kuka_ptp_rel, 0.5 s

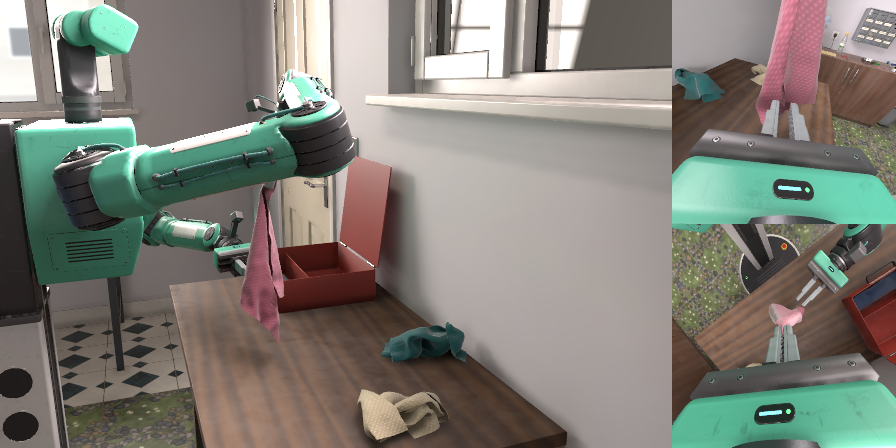R joints 104 33 -82 112 126 -95 -72, 420 -66 407, -31 14 -94, 42 91 -1, 2. L joints 21 49 -57 131 79 -20 -36, 388 10 179, 21 -96 -18, -98 -21 0, 15. Torso joints 685. Base. Camera 130 -1332 618, 32 92 -23, 94 -33 -2

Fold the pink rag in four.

R: GRIP(0.0)
L: PTP_REL {A1 -0.29, A2 -4.39, A3 0.15, A4 -1.30, A5 -6.59, A6 -2.15, A7 4.92}
